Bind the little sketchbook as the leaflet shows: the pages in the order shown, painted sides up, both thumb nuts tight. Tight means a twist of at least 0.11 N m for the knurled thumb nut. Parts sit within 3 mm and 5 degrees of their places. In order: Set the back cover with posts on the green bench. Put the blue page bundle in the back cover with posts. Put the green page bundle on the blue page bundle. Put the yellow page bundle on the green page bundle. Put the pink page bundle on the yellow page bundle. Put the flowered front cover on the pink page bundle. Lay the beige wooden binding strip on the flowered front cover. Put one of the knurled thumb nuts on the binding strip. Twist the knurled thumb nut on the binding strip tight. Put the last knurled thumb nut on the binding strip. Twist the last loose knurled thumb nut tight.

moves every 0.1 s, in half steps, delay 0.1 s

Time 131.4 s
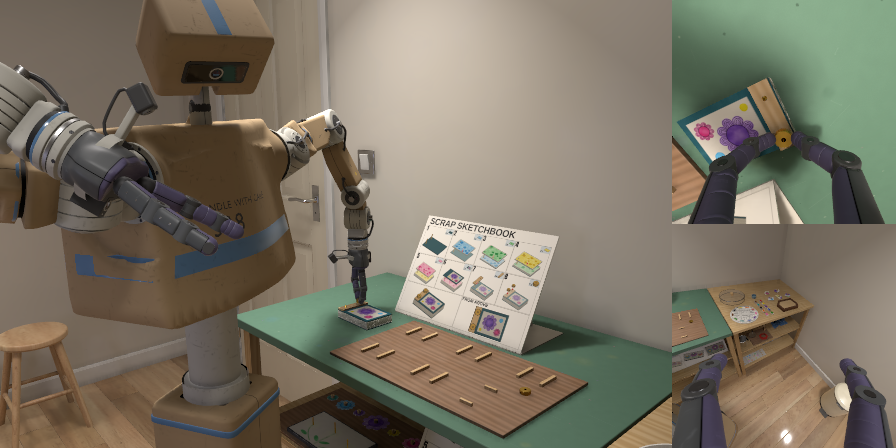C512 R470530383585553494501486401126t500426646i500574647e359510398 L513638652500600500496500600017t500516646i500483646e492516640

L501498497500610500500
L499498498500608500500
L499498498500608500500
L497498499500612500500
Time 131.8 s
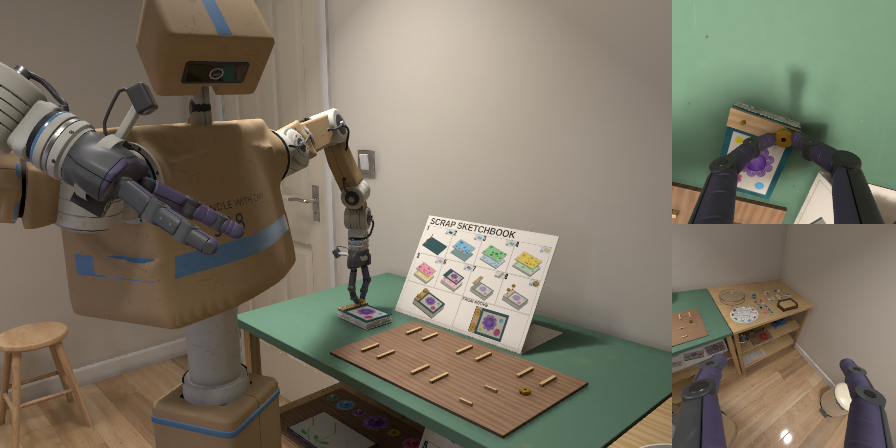C512 R470530383585553494501486401126t500426646i500574647e359510398 L514638652500600500568500573017t500516646i500483646e494516639

L497498499500612500500
L497498499500610500500
L499498498500610500500
L499498498500612500500
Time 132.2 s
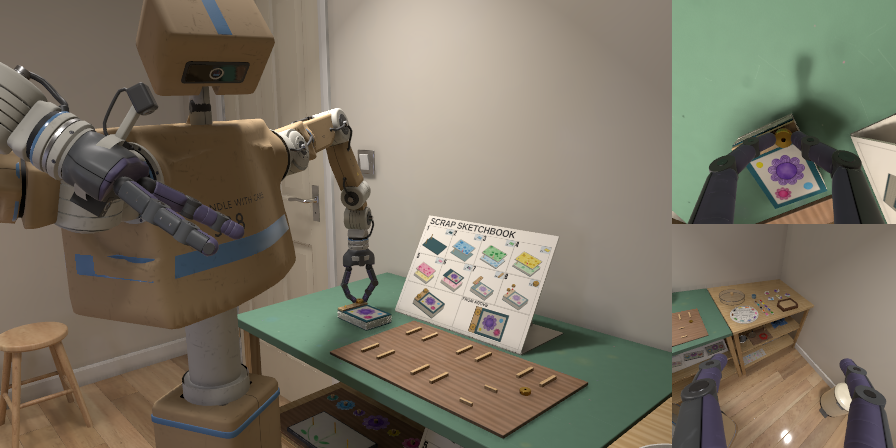C512 R470530383585553494501486401126t500426646i500574647e359510398 L513638652500600500599500512017t500516646i500483646e496515638

L497498499500610500500
L497498499500610500500
L497498499500610500500e502498499
L497498499500610500500
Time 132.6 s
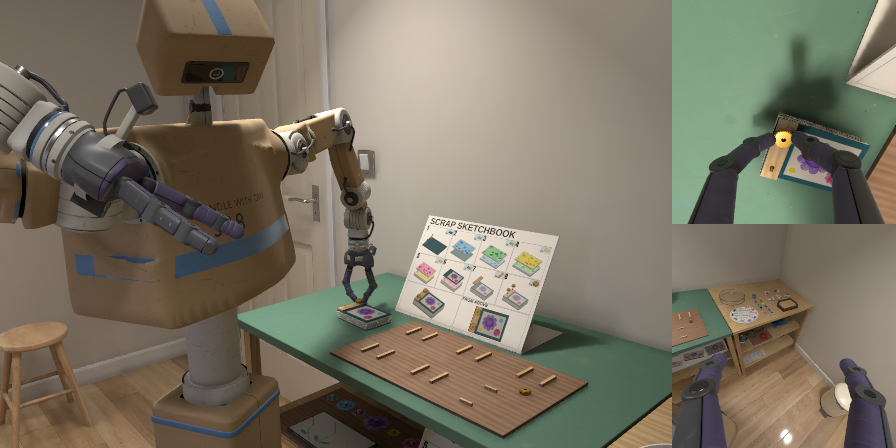C512 R470530383585553494501486401126t500426646i500574647e359510398 L513638652500600500578500437017t500516646i500483646e498515637

L498498501500612500500
L496498502500610500500
L498498501499604498500t500494498i500508498
L498498501500566500500t500498499i500503499
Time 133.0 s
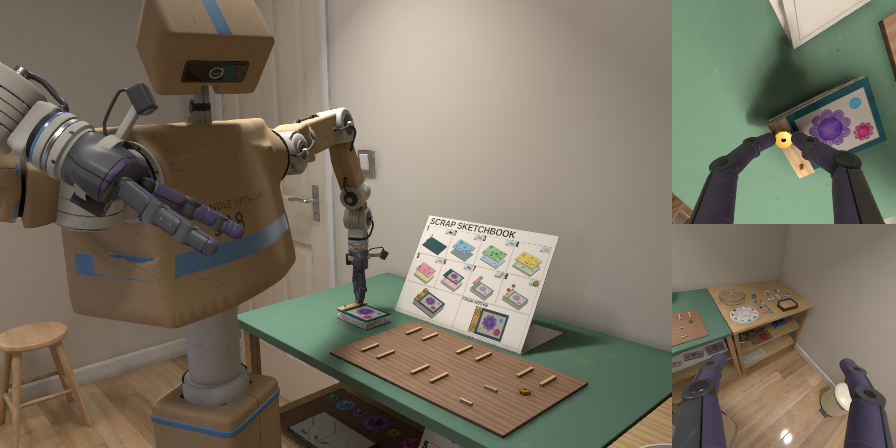C512 R470530383585553494501487401126t500426646i500574647e359510398 L513638652500600500501500400017t500516646i500483646e499514637

L500496500t500501500i500499500
L500496500500504500500t500503500i500497500
Lt500503500i500497500
hold
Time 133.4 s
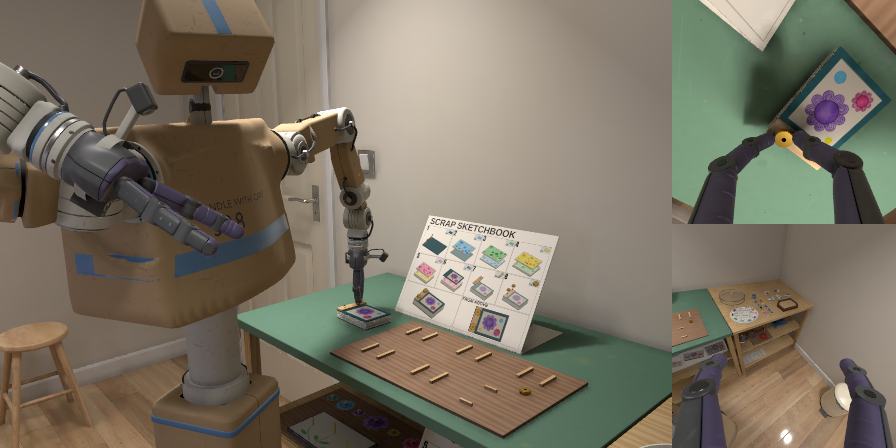C512 R470530383585553494501486401126t500426646i500574647e359510398 L513638652500600500480500402020t500518646i500481646e499514637

Lt500502500i500499500
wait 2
L499490498
L499482498500492500500
L500484500500456500500
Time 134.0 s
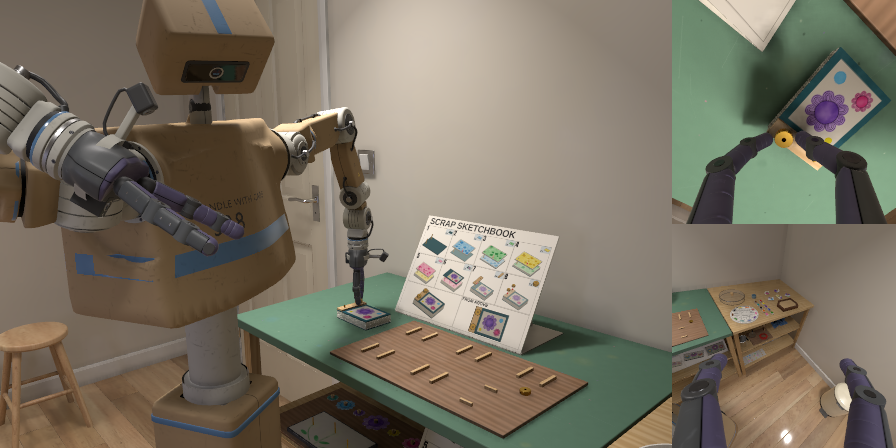C512 R470530383585553494501486401126t500426646i500574647e359510398 L513637652500600500480500402025t500521646i500480646e499514637

L498492501500416500500
L498496501500394500500
L500498500500392500500
L500498500500390500500
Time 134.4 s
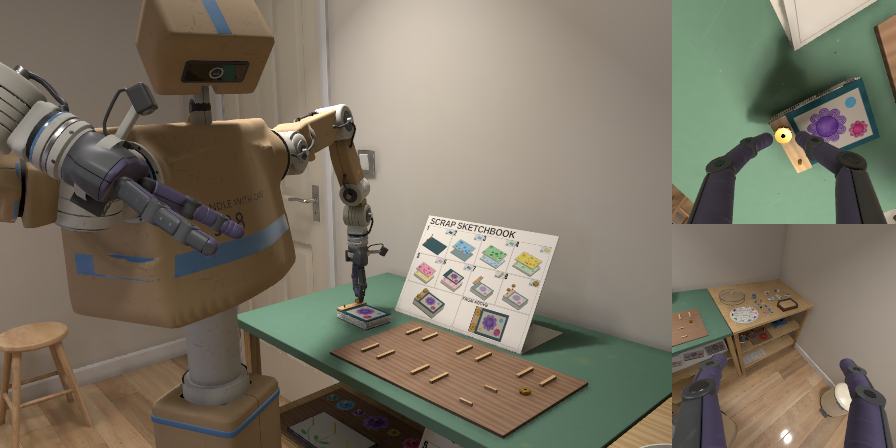C512 R470530383585553494501486401126t500426646i500574647e359510398 L513635652500600500529500404025t500521646i500480646e498512637

L499498498502392499500e486506507
L497498499502392499500
L499498498500392500500
L498496501500390500500
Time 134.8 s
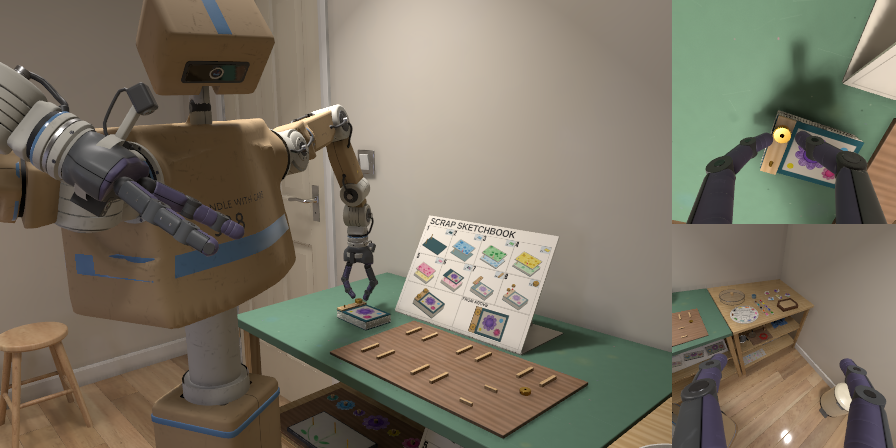C512 R470530383585553494501486401126t500426646i500574647e359510398 L513636652500600500589500455025t500521646i500480646e495513638

L500496500500388500500
L497498499500388500500
L499498498500388500500
L499498498500390500500
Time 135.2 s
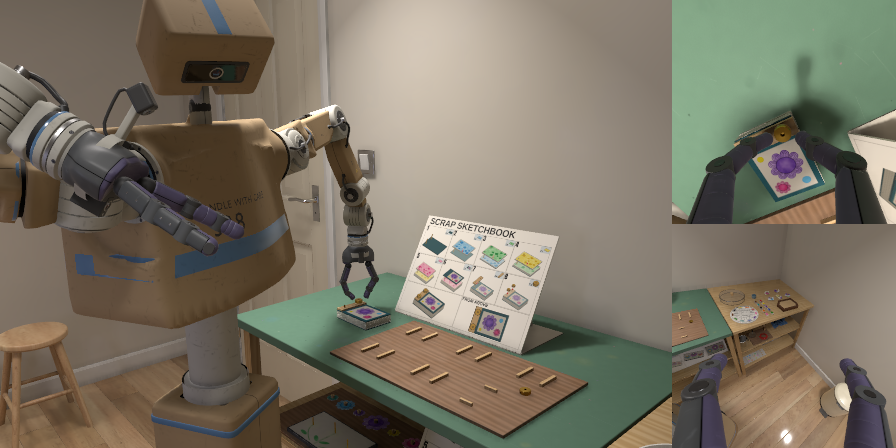C512 R470530383585553494501486401126t500426646i500574647e359510398 L513636652500600500591500541025t500521646i500480646e493514639

L500496500500392500500
L498498501500388500500
L500498500500388500500
L499498498500390500500
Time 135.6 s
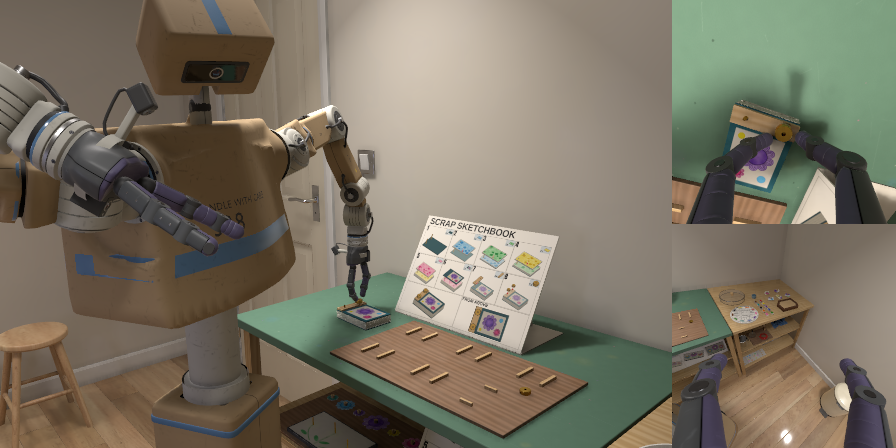C512 R470530383585553494501486401126t500426646i500574647e359510398 L513635652500600500543500590025t500521646i500480646e492514639

L499498498500392500500e485506505
L499498498500392500500
L500496500500390500500
L498496501500392500500
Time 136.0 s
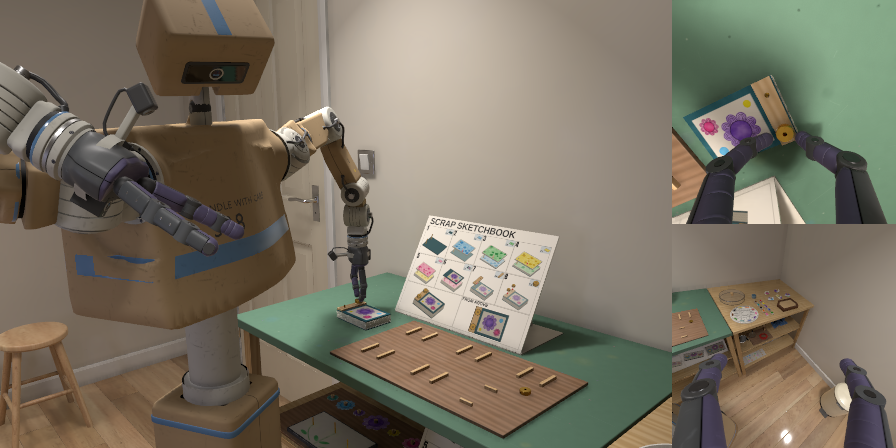C512 R470530383585553494501486401126t500426646i500574647e359510398 L513636652500600500466500594025t500521646i500480646e490515640

L500498500500392500500
L499498498500390500500
L499498498500390500500
L499496498500392500500
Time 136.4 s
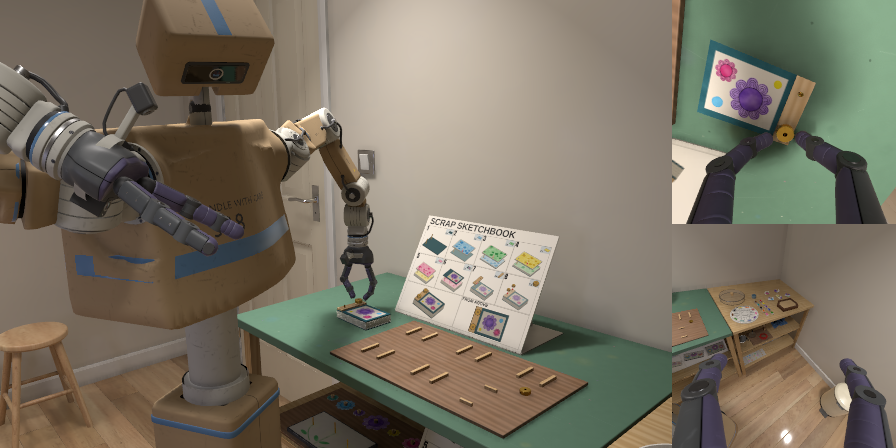C512 R470530383585553494501486401126t500426646i500574647e359510398 L513636652500600500405500532025t500521646i500480646e488516641

L498496501500390500500
L500498500500390500500
L500498500500392500500e485510505
L499498498500392500500
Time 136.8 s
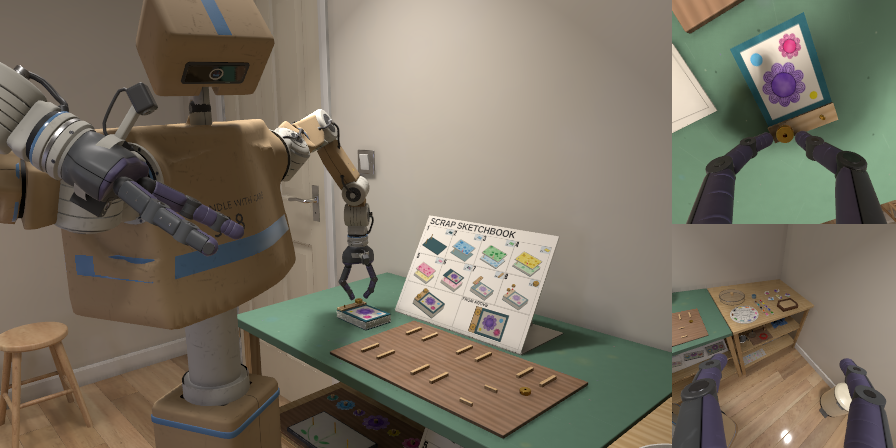C512 R470530383585553494501487401126t500426646i500574647e359510398 L513636652500600500411500455025t500521646i500480646e485518642

L499498498500398500500
L499498498500432500500
hold
hold
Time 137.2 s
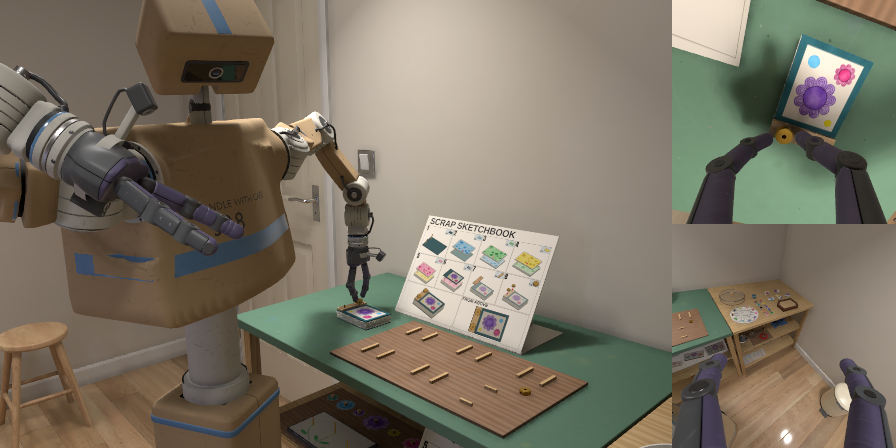C512 R470530383585553494501486401126t500426646i500574647e359510398 L513636652500600500451500413025t500521646i500480646e484519642

hold
L497500499t500494500i500505500
L497504499
Lt500494500i500505500
Lt500494500i500505500
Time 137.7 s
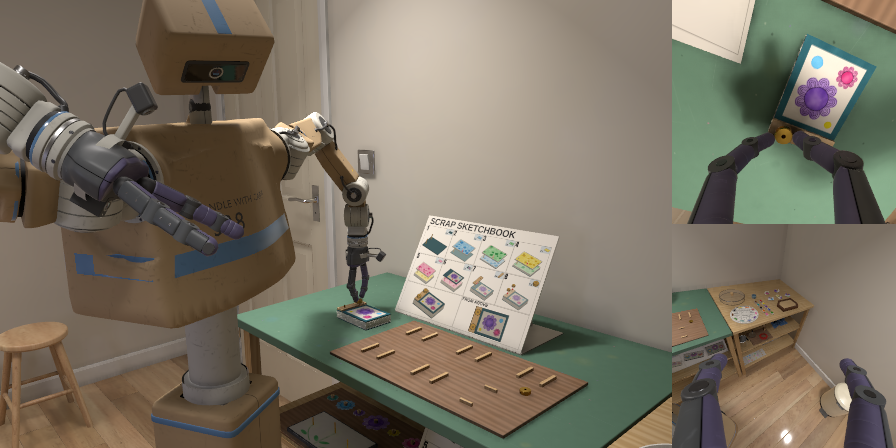C512 R470530383585553494501486401126t500426646i500574647e359510398 L513636652500600500451500413018t500517646i500483647e484519642

L500498500t500497500i500505500
Lt500495498i500507498
L500502500t500495497i500508496
L500506500500506500500t500492497i500510496
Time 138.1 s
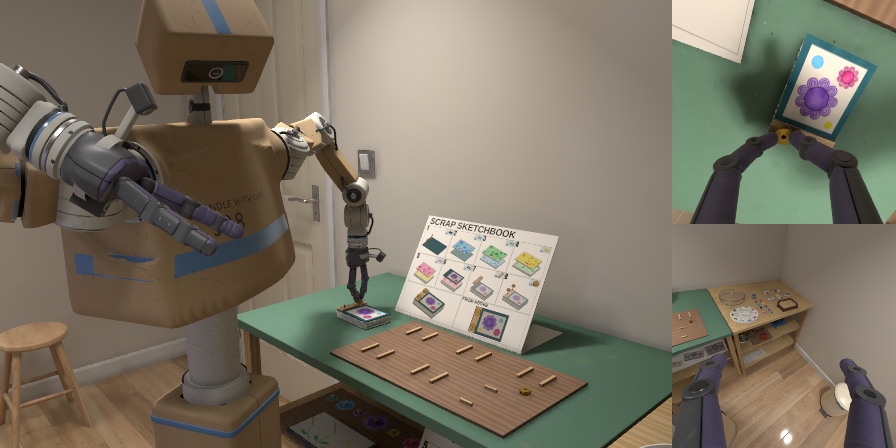C512 R470530383585553494501487401126t500426646i500574647e359510398 L513636652500600500451500413008t500512645i500487646e484519642

L499506498500544500500i500509497
L499506498500584500500t500494499i500510497
L500506500500606500500t500494498i500511496
L500506500500612500500t500493497i500513495
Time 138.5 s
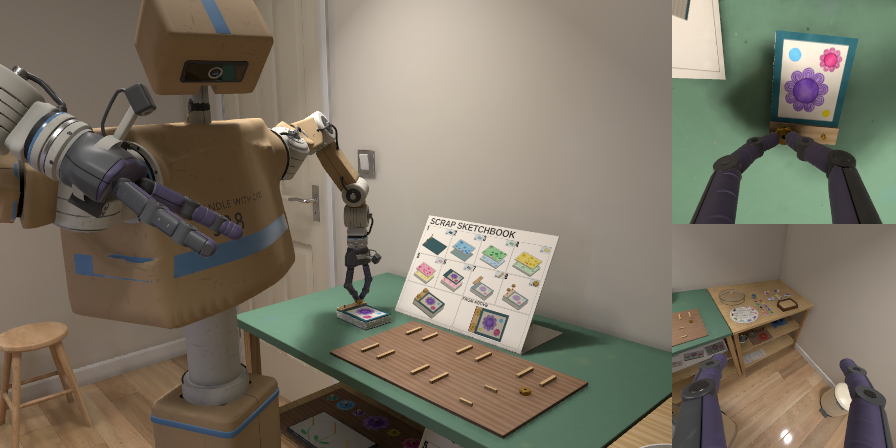C512 R470530382585553494501487401126t500426646i500574647e359510398 L513636652500600500415500447006t500510645i500487646e486518642

L500506500500612500500
L500506500500610500500t500491496i500515494
L500506500500610500500t500490496i500516493
L500506500500614500500i500518493
